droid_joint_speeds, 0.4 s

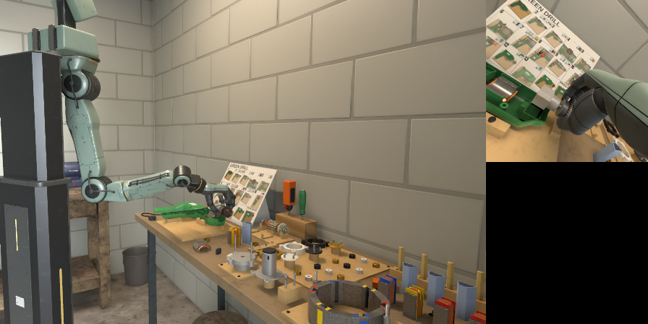R joints 63 2 103 35 -56 -40, 443 -434 90, 34 -19 -92, 80 -46 39, 36, tips 19 28 148, 30 83 150, 8 84 149, -13 51 67. Torso joints 755. Base. Camera -816 -1155 431, 89 44 -9, 45 -89 1

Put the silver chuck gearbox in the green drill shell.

[0.00, 0.03, -0.06, -0.02, -0.05, 0.03, 0.82, 0.000, 0.000, 0.000, 0.000, 0.000, 0.000, 0.000, 0.000, 0.000, 0.000, 0.000, 0.000, 0.000, 0.000, 0.000, 0.000]
